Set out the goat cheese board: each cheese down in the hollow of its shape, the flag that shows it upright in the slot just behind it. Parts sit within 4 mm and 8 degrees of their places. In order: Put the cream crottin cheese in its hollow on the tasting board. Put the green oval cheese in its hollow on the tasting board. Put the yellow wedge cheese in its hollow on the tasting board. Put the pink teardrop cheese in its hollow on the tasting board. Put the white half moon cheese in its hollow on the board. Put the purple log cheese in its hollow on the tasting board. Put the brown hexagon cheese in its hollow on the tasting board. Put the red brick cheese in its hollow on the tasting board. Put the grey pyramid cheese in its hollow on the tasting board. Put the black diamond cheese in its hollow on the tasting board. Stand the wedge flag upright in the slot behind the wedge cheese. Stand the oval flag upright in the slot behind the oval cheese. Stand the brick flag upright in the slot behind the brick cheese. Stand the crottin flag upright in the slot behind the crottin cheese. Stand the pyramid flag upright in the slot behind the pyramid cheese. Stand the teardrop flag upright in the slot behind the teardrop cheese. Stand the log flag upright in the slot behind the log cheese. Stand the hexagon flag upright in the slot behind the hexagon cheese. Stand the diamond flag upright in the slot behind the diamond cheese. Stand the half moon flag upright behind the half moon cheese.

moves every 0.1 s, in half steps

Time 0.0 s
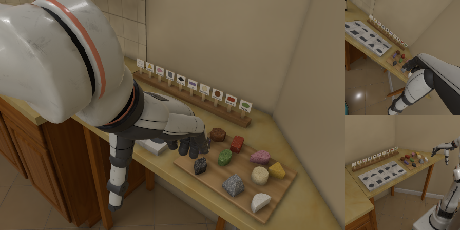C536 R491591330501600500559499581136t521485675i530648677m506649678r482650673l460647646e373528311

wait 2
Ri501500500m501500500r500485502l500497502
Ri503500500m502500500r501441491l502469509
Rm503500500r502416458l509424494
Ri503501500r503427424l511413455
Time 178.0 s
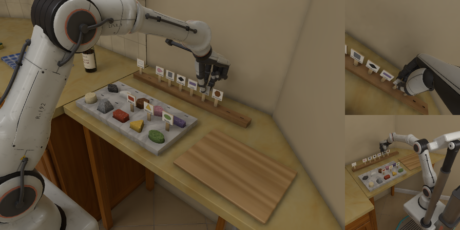C536 R535633480504600505562494578001t521555678i534577679m509577679r486558593l469555585e449543375

Rt501509496i499498498m499497497r500500496l501501496
R500498498t501512496i499497498m499495497
R500488498t501510496i499496498r500500496l501501496
R500476498t501510497i499495498r500500496l501501496
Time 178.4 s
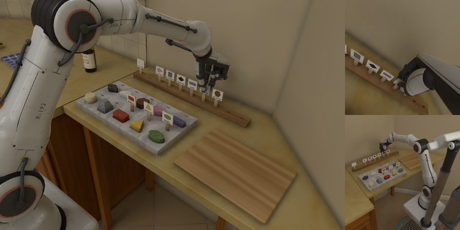C536 R535632480504600505562494578000t521556676i534578678m509577678r486558590l470556581e449543375

R500464498r500501496
R496452499r500501496l500501497
R483434498r500501496l500501497
R463424499
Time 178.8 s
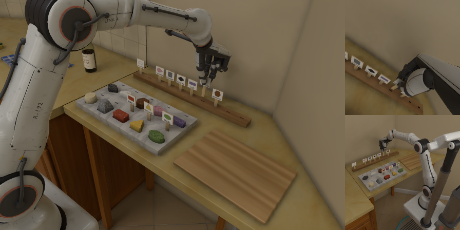C536 R534622480504600505562494578000t521556676i534577678m509577678r486558585l470558577e447541372

R434442500r500501496l500501497
R407468501
R395488502r500501497l500501497
R393494503500500500500
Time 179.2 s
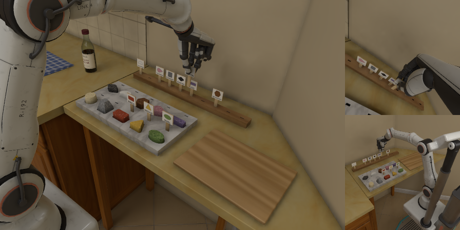C536 R516613481504600506562493578000t521556676i534577678m509577678r486559581l469559573e436535366

R393498501r499502498
R393498501
R393498501
R395500502
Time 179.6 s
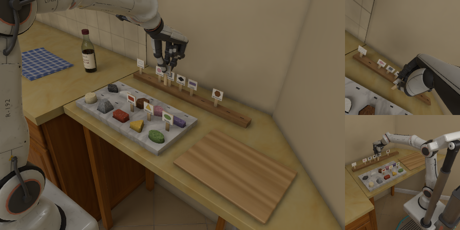C536 R492613482505600506562492578000t521556676i534577678m509577678r486561579l469559572e426531359

R397500500500500500500
R395500500
R395498500
R393498503
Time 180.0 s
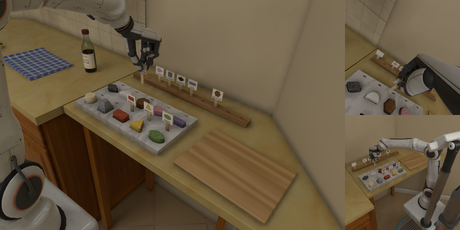C536 R469613482505600507562491578000t521556676i534577678m509577678r485561579l469559572e420529353

R395500502500498502500
R395502500
R395510500
R399518501
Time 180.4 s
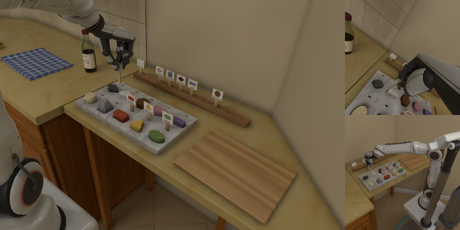C536 R445614483506600507562491578000t521556676i534577678m509577678r485561579l469559572e417529350

R411538500
R428552500
R456552499
R483542498
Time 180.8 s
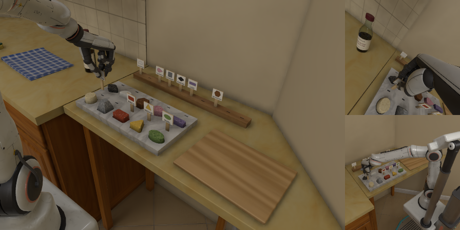C536 R430624484505600507562491578000t521556676i534577678m509577678r485561579l469559572e415529353

R497522497500500502500
hold
R501498498
hold
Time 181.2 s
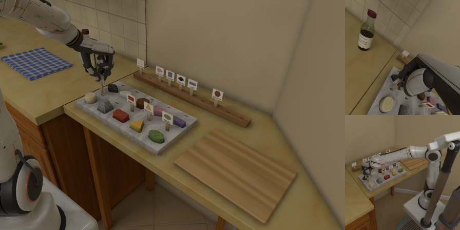C536 R429627484505600507562492578000t521556676i534577678m509577678r485561579l469559572e415529354

hold
R500502498501498498500
R499506496
R499508496
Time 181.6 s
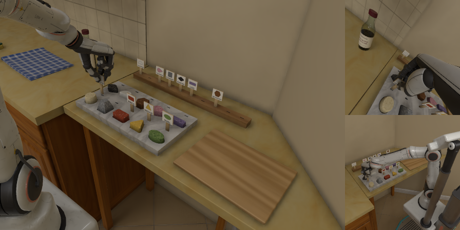C536 R429628484506600507561491579000t521556676i534577678m509577678r485561579l469559572e415529354

R500510498500500498500
R500510498
R501510498
R501510498
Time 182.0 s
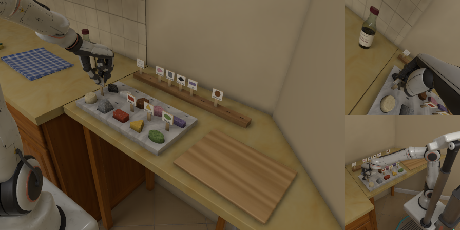C536 R429631484507600507561490579000t521556676i534577678m509577678r485561579l469559572e414530355

R501510498t500509497m500495498
R501506498t500504499i499498499m500498499
R501502498t500499500i500501500m500501500
R501500498
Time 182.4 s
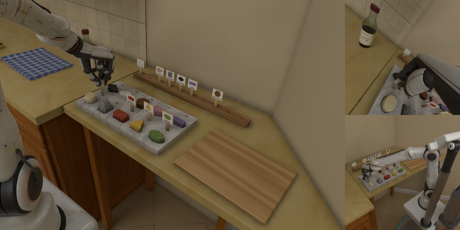C536 R429633484507600507561490579001t521555677i534578678m509578678r485561579l469559572e414530356

Rt500498500i500502500m500502500
Rt500498500i500502500m500502500
Rt500497500i500504500m500503500
Rt500495500i500505500m500506500r500497504l500499502
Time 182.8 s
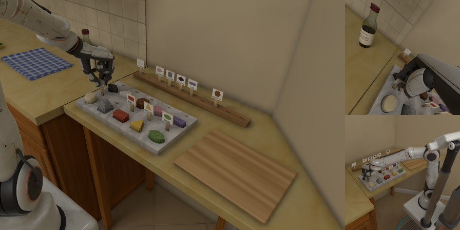C536 R429633484507600507561490579006t521553677i534580678m509580678r485561579l469559572e414530356

Rt500495500m500505500r500497509l501497508
Ri500503500r500498506l501498505
R503498497r500499504l501498508
Rr500500503l501499506
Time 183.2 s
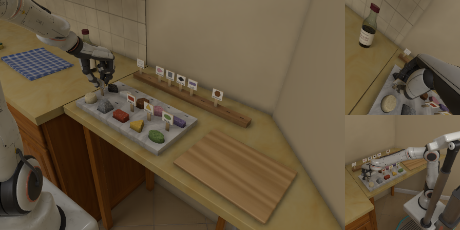C536 R429633484507600507561490579015t521548676i534585678m509585678r486558587l469557579e414530356

hold
Rr500500503
Rr500500503
Rr500500503l500500501
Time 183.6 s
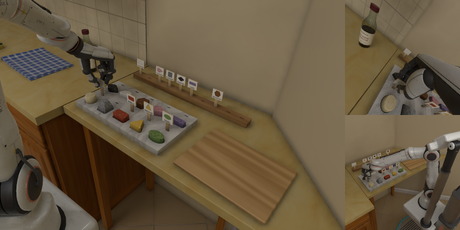C536 R429633483507600507561490579016t521548676i534585678m509585678r486557591l470556584e414530356

Rr500500503
hold
Rl501500500
hold
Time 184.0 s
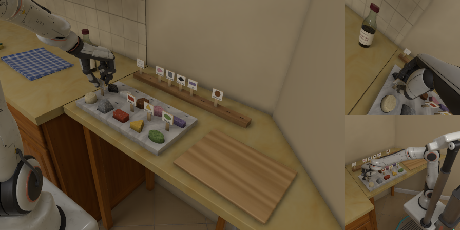C536 R429633483507600507561490579016t521548676i534585678m509585678r486557593l469556585e414530356

hold
hold
hold
R501480498
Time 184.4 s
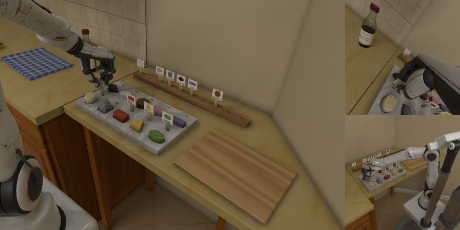C536 R429633483507600507561490579016t521548677i534585678m509585678r486557593l470556585e414530356

R501460498
R501434498
R506420500
R534428510
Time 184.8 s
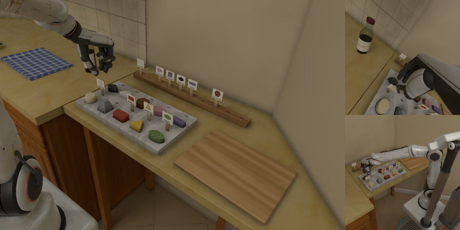C536 R430618484507599508561490579016t521548677i534585678m509585678r486557593l470556585e415529351

R565454520499500502500
R588478529
R597492531
R597498531500500500500
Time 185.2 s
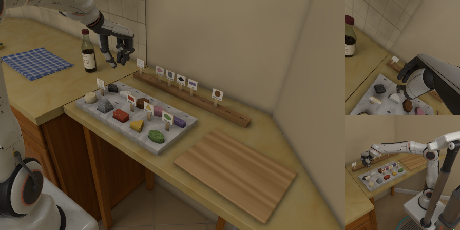C536 R449614490505600506561492579016t521548677i534585678m509585678r486557593l470556585e417530356

R596498529
R596498529502502500500
R597498531502502501500
R597500531
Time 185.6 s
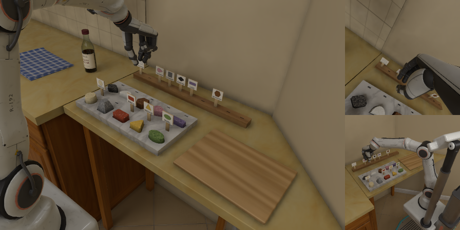C536 R470613498504600505561493579016t521548677i534585678m509585678r486557593l470556585e423533366

R599500530
R596504529500500500500
R594510529
R588526527
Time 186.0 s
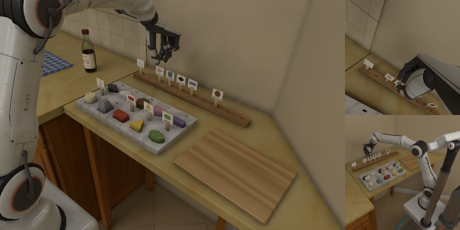C536 R491615505503600504561495579016t521548677i534585678m509585678r486557593l470556585e432539377

R574538522
R547540513502502500500
R520536505
R504520501
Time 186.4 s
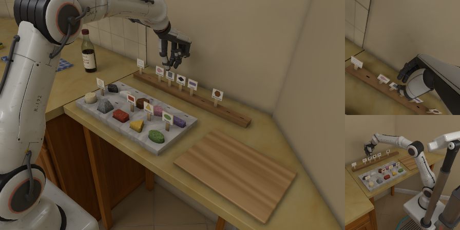C536 R500624508502600504561495579016t521548677i534585678m509585678r486557593l470556585e438544384

hold
hold
hold
hold
hold
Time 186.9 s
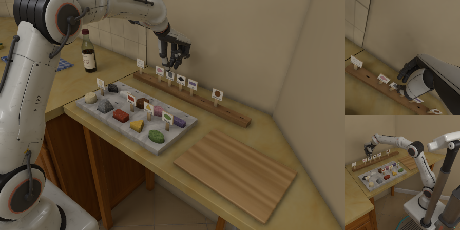C536 R500624508503600505562494579016t521548677i534585678m509585678r486557593l470556585e438544384

R500512498
R501528498
R501534498
R501528498t500503500i500498500m500497500
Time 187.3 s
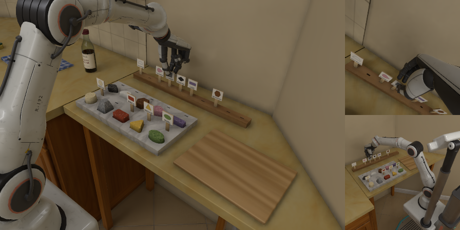C536 R500630508503600505562494579016t521548677i534585678m509585678r486557593l470556585e438545385

R500520498t500505500i500496500m500495500
R500514498
Rt500505500i500496500m500495500
Rt500504500i500496500m500495500
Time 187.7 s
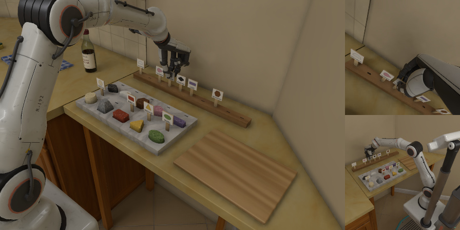C536 R500633508503600505562494579005t521554677i534580678m509579678r486557593l470556585e438545385

Rt500504500i500496500m500495500
Rt500502500i500495500m500495500
Rt500499500i500495500m500500499
Rt501503499i499500500m500498499
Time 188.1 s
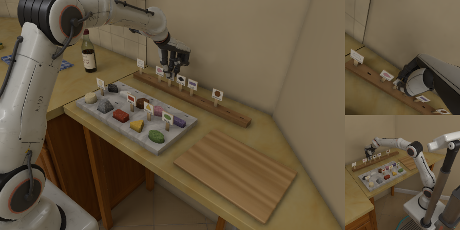C536 R500633508503600505562494579002t521553677i534576678m509577678r486557593l470556585e438545385

Rt501509497i499500499m500497498r500500498l500500498
R501490498t501513496i499499499m500495498r500500496l501500496
R500478498i499496498r500500496
R499462496t501510497m499495498r500500496l501501496
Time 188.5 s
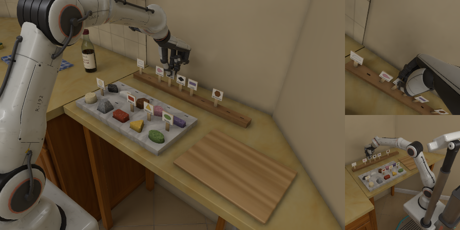C536 R500630508503600505562494579000t521556676i534578678m509576678r486557590l470556581e438545385

R492456492r500500496l501501496
R471454476r500501496
R446454458r500501496l500501497
R428466446501500498500r500501496l500501497
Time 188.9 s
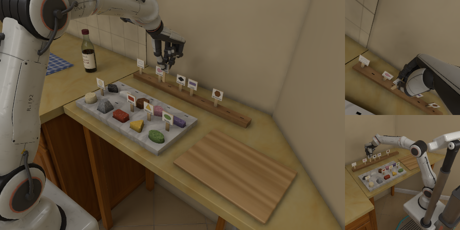C536 R492620502504600506562493578000t521556676i533578678m508576678r486558585l470557577e434540378

R420482440
R418496439r500501496l500501497
R418500439
R418500439
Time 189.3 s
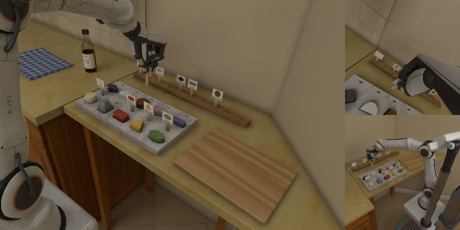C536 R474619489505600507562492578000t521556676i533578678m508576678r486559581l469558573e424532363

R418500439498500500500t500510497r499502498l500501499
R418500439
R418504439499500502500
R421514442
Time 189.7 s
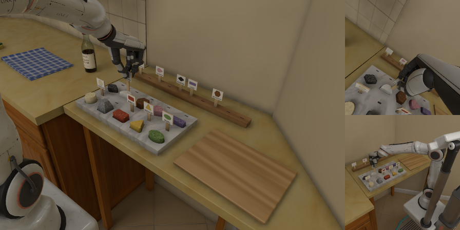C536 R456620476505600508562491578000t521556676i533578678m508576678r486560580l469559573e418528348

R430526446
R453534463498498500500
R477534481
R492522494499500502500
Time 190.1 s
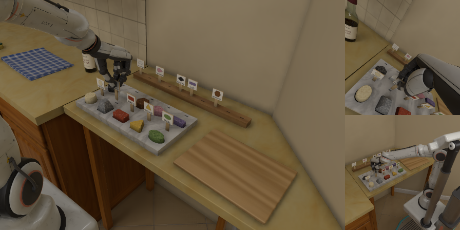C536 R447627470506600507561491579000t521556676i533578678m508576678r486560579l469559573e416528341

hold
hold
hold
R500502498500496498500
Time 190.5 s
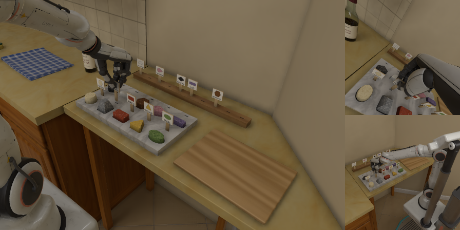C536 R447627470505600507561491579000t521556676i533578678m508576678r486560579l469559573e416528341

R497504497500492494500
R497506497500492494500
R499508496
R500512498
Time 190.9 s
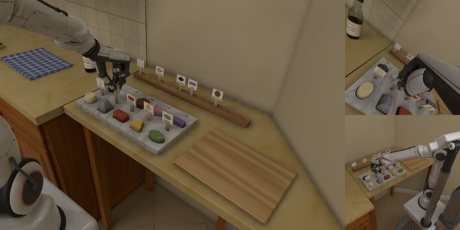C536 R446629470508599507557489581000t521556676i533578678m508576678r486560579l469559573e416528341

R500510498
R501510498
R501510498
R501510498t500507498i499497499m500496498r500501500
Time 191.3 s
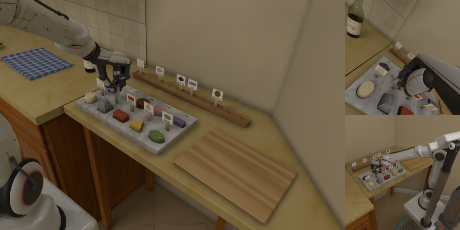C536 R446632470508599507557490581000t521556676i533578678m508576678r486560579l469559573e416528342

R501506498t500503499i500499499m500498499
R501502498t500499500i500501500m500501500r500500499
Rt500499500i500501500r500499500
Rt500498500i500502500m500502500
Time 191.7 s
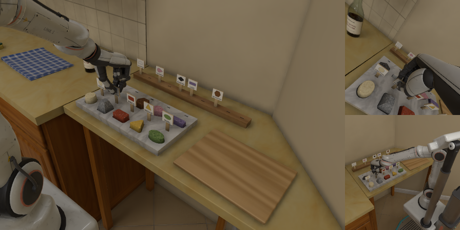C536 R446632470508599507558489581003t521554677i533579678m508578678r486560580l469559573e416528343

Rt500498500i500503500m500503500
Rt500495500i500505500m500506500r500500501l500499501
Rt500495500i500505501m500507500r500500505l501497504
Rr500499505l500498504
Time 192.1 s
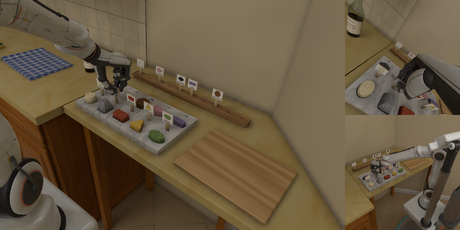C536 R446632470508599507558489581014t521549677i533584678m508584678r486559583l469557575e416528343

Rr500498510l501498508
hold
Rr500499506l501500504
Rr500500503l501500502
Rr500500503l500500502
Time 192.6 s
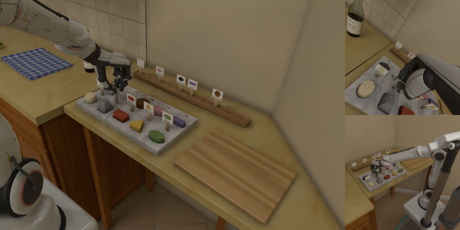C536 R446632470508599507557489581015t521548677i534585678m509586678r486557592l470556582e416528343

R500484498
R502464500l500499502
R502438501
R508420506
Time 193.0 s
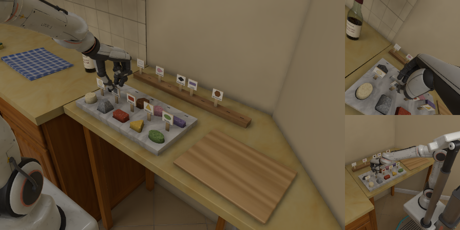C536 R447625470508599508557489581016t521548677i534585678m509586678r486557594l469555584e416528340

R525428526
R546448550499502502500
R561472567
R566486572499502502500
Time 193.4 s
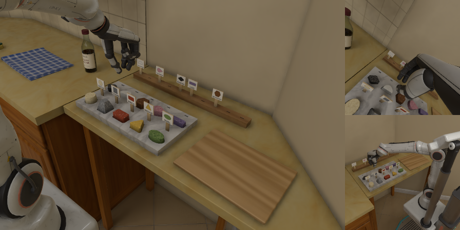C536 R455613480507600506558491581016t521548677i534585678m509586678r486557594l469555584e417528347

R567494574500502502500
R566498572502502501500
R566500572502502500500
R566500572502502500500
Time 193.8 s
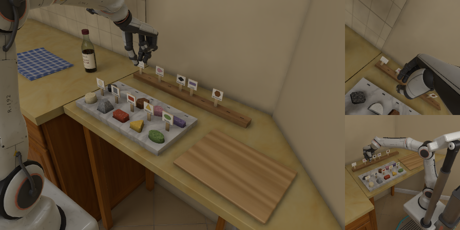C536 R469612496505600505559493580016t521548677i534585678m509586678r486557594l469555584e423533366

R566506572502504501500
R565514568
R560530563502502500500
R549542553502502500500
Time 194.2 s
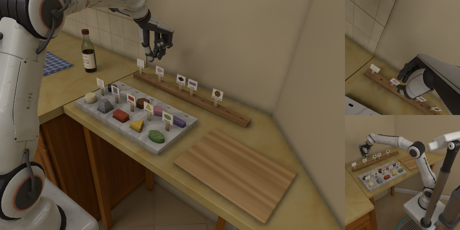C536 R483616512503600504561495579016t521548677i534585679m509586678r486557594l469555584e431542383

R531544533
R516538514504502499500
R505520503
R501508498
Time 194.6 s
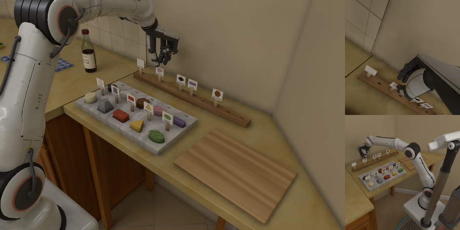C536 R488624517503600504562495579016t521548677i534585679m509586678r486557594l469555584e434546389

hold
hold
R500514498
R501528498
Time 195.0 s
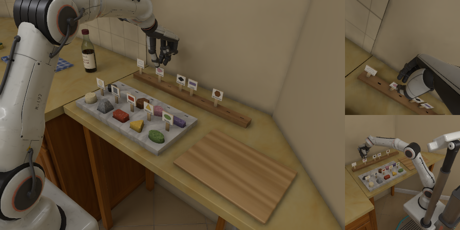C536 R488625517503600505562494579016t521548677i534585679m509586678r486557594l469555584e434546389

R501534498
R501528498t500503500i500496500m500497500
R500520498t500505500i500494500m500494500
R500512498i500493500
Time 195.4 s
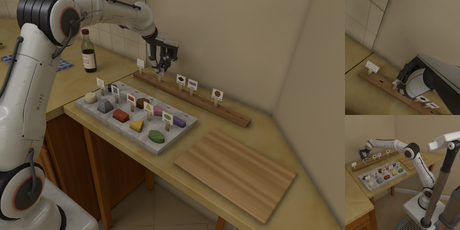C536 R488632517503600505562494579011t521551677i534582679m509583678r486557594l469555584e435547390

Rt500505500i500493499m500494499
Rt500505500i500493499m500494499
R501498498
Rt500501500i500499500m501500500
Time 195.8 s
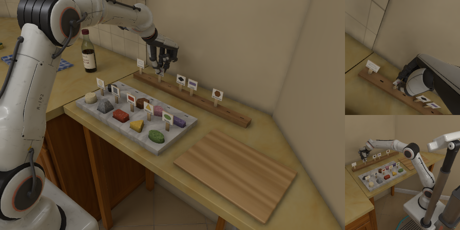C536 R488633517503600505562494579001t521554677i534575678m509577678r486557594l469555584e435548390

Rt501505498i499498499m500500499r500500499l501500499
Rt501509496i499497498m500498498r500500496l501501497
R499496496t501511496i498495498m499496498l501501496
R499486496r500500496l501501496
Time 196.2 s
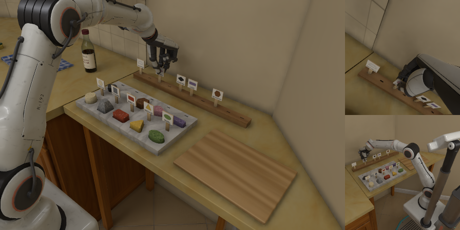C536 R488633517503600505562494578000t521555676i534576678m509577677r486557591l470556582e435548390

R501474496r500500496l501501496
R503464489r500500496
R506462474r500500496l500501497
R512470441r499501496l500501497
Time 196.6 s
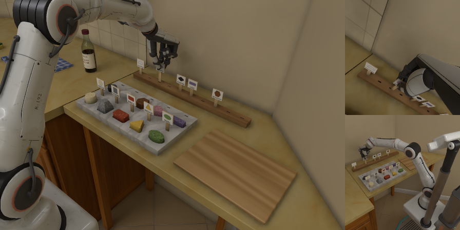C536 R488626515503600505562494578000t521555676i533576678m508577677r486557586l470557578e434545387

R521482412502500500500
R524492395r500501496l500501497
R523498391500500500500
R522498393r500501497l500501497
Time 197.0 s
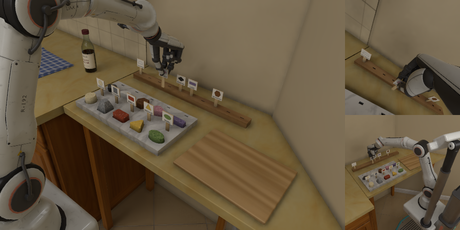C536 R493624494504600507562492578000t521555676i533576678m508577677r486558582l470558574e431536371

R523498395
R523500395500500498500r499502498
R520504402
R516510426
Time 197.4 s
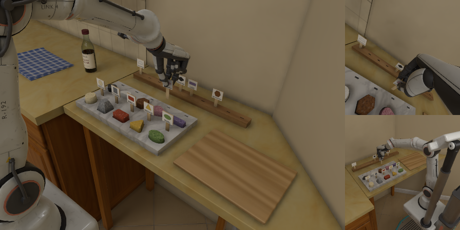C536 R498625472506600508561490578000t521555676i533576678m508577677r486560580l469559572e426530355

R511516454
R505512478
hold
R500500498
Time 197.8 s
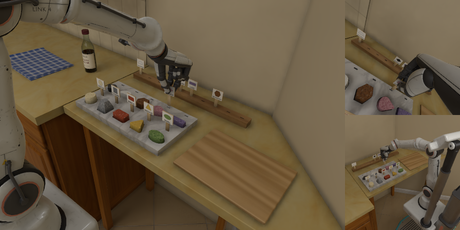C536 R499627466505600507561491578000t521555676i533576678m508577677r486560580l469559572e425530352

hold
hold
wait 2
R498498499
hold
